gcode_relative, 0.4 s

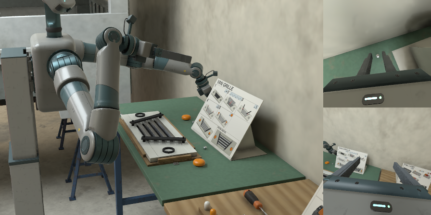R 435 -464 514, 95 15 -29, 17 -98 5, 128. L 911 210 52, 46 -8 -88, -17 -99 0, 38. Base. Camera -61 -1851 816, 29 90 -32, 95 -30 -1

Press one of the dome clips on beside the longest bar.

T2 G91 G1 X3.5 Y-1.6 Z-36.2 A0.0 B0.1 C-0.5 S37.6
